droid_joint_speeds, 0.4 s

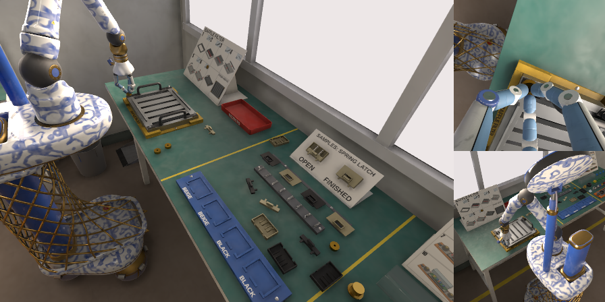R joints -45 28 -7 125 8 26 36, 348 233 63, 1 1 -100, 100 -8 1, 6, tips 0 -11 146, 10 5 147, -10 6 146. Torso joints 592. Base. Camera 148 -963 677, 42 63 -66, 85 -52 6

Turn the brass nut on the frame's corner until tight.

[-0.49, 0.07, -0.56, -0.01, 0.60, 0.09, 1.68, 0.94, 0.000, 0.000, 0.000, -0.001, 0.002, 0.003, 0.000, 0.000, 0.000, 0.000, 0.000, 0.000, 0.000]
